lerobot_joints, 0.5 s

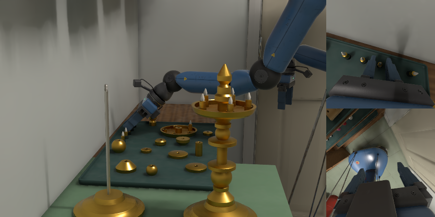R joints 0 -26 132 0 -106 0, 272 -215 843, 0 0 -100, 0 -100 0, 94. L joints 2 18 70 -25 -49 -143, 683 310 821, 62 34 -71, 49 -87 0, 29. Torso joints 693. Base. Camera -180 1589 1230, 48 -85 -22, -87 -49 0
{"right_j1.pos": -0.1, "right_j2.pos": -25.7, "right_j3.pos": 131.7, "right_j4.pos": 0.0, "right_j5.pos": -106.1, "right_j6.pos": 0.1, "right_grip.pos": 100, "left_j1.pos": 2.2, "left_j2.pos": 18.3, "left_j3.pos": 70.0, "left_j4.pos": -24.9, "left_j5.pos": -49.3, "left_j6.pos": -143.3, "left_grip.pos": 31, "t1.pos": 692.9, "forward.pos": 0.0, "left.pos": 0.0, "turn_left.pos": 0.0}

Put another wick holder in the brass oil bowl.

{"right_j1.pos": -0.1, "right_j2.pos": -25.7, "right_j3.pos": 131.7, "right_j4.pos": 0.0, "right_j5.pos": -106.1, "right_j6.pos": 0.1, "right_grip.pos": 100, "left_j1.pos": 2.2, "left_j2.pos": 18.4, "left_j3.pos": 69.7, "left_j4.pos": -24.8, "left_j5.pos": -49.0, "left_j6.pos": -143.5, "left_grip.pos": 0, "t1.pos": 692.9, "forward.pos": 0.1, "left.pos": 0.0, "turn_left.pos": 0.0}
